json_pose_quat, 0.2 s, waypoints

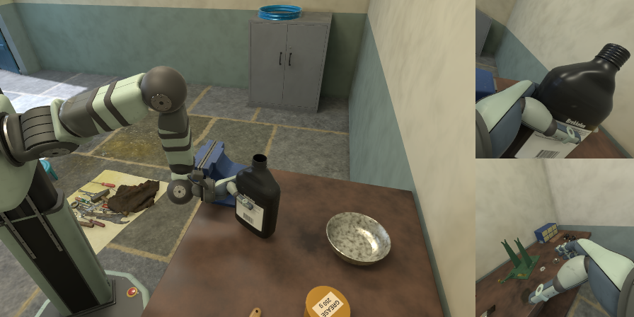R 476 -34 384, 29 85 -45, 94 -33 -1, 81, tips 13 -10 103, 18 89 104, 3 90 105, -11 90 102. L 267 647 121, 80 59 -10, 60 -80 2, 53, tips 14 9 103, 19 -57 107, 3 -58 104, -12 -57 103. Camera 755 417 644, -75 27 -60, 35 93 -2
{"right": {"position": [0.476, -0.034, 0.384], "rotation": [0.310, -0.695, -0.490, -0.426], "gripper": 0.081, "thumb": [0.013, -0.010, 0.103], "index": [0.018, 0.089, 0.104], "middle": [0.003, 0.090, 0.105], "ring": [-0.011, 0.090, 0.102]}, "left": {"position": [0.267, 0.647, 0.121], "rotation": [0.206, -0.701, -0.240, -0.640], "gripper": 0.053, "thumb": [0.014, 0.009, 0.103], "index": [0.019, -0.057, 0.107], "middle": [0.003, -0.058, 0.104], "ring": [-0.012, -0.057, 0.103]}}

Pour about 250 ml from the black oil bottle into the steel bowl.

{"left": {"position": [0.288, 0.655, 0.125], "rotation": [0.153, -0.713, -0.205, -0.653], "gripper": 0.039, "thumb": [0.013, -0.006, 0.107], "index": [0.017, -0.042, 0.102], "middle": [0.004, -0.044, 0.098], "ring": [-0.010, -0.044, 0.098]}}
